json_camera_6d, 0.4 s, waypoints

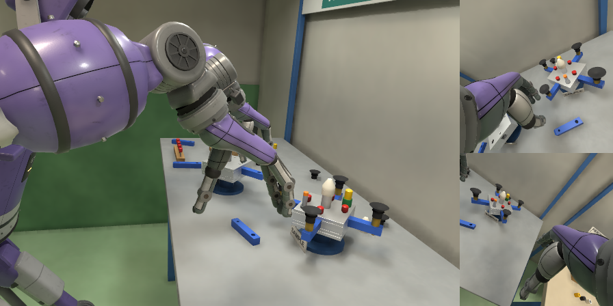R 15 73 483, -6 95 31, 98 -1 22, 96, tips 15 -12 123, 21 106 124, 4 106 125, -13 107 122. L 55 8 826, -6 95 32, -84 12 -53, 36, tips 15 -21 124, 23 -72 125, 6 -72 126, -10 -40 66. Base. Camera 468, 6 -95 -31
{"right": {"position": [0.015, 0.073, 0.483], "rotation": [-0.213, -0.314, 0.925, 0.975, -0.009, 0.222], "gripper": 0.096, "thumb": [0.015, -0.012, 0.123], "index": [0.021, 0.106, 0.124], "middle": [0.004, 0.106, 0.125], "ring": [-0.013, 0.107, 0.122]}, "left": {"position": [0.055, 0.008, 0.826], "rotation": [0.539, 0.298, -0.788, -0.840, 0.122, -0.528], "gripper": 0.036, "thumb": [0.015, -0.021, 0.124], "index": [0.023, -0.072, 0.125], "middle": [0.006, -0.072, 0.126], "ring": [-0.010, -0.040, 0.066]}, "base": [0.000, 0.000, 0.000]}

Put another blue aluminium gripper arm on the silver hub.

{"right": {"position": [0.015, 0.073, 0.484], "rotation": [-0.213, -0.315, 0.925, 0.975, -0.009, 0.222], "gripper": 0.096, "thumb": [0.015, -0.012, 0.123], "index": [0.021, 0.106, 0.124], "middle": [0.004, 0.106, 0.125], "ring": [-0.013, 0.107, 0.122]}, "left": {"position": [0.044, 0.168, 0.859], "rotation": [0.509, 0.299, -0.807, -0.858, 0.105, -0.502], "gripper": 0.036, "thumb": [0.015, -0.022, 0.124], "index": [0.023, -0.071, 0.125], "middle": [0.006, -0.072, 0.126], "ring": [-0.010, -0.040, 0.065]}, "base": [0.000, 0.000, 0.000]}
